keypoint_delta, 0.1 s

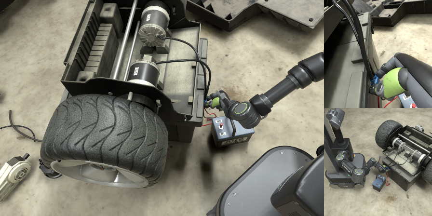R 83 867 482, -79 59 15, 41 33 85, 8, tips 15 32 114, 21 62 112, 7 51 61, -12 48 55, -26 45 51. Camera 1119, -9 88 47, 99 10 0

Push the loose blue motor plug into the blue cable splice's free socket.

R501500499502502507496497493t506526490i501484495m500500500r500500500l500500500
